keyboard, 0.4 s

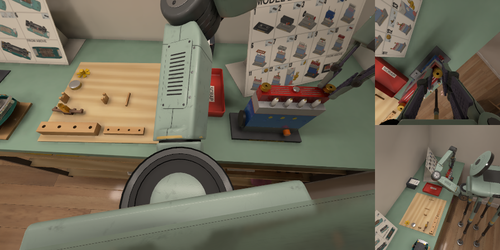R 328 245 239, 1 100 0, 64 0 -77, 20. Base. Head -8 61. Camera 448, 0 88 48, 100 0 0

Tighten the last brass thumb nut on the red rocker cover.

> e46 x20
